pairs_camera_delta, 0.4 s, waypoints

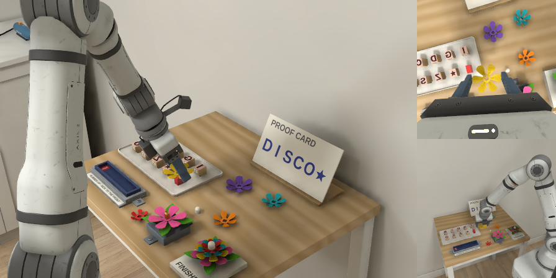R -70 67 1335, 37 70 61, 46 43 -77, 67. Base. Camera 810, -4 -86 -50

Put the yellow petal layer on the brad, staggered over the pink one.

position x=-17 y=+49 z=-88 rotation rx=+0.2 ry=+14.7 rz=+8.7 grip=-1 | base forward=+0 left=+0 turn_left=+0.0
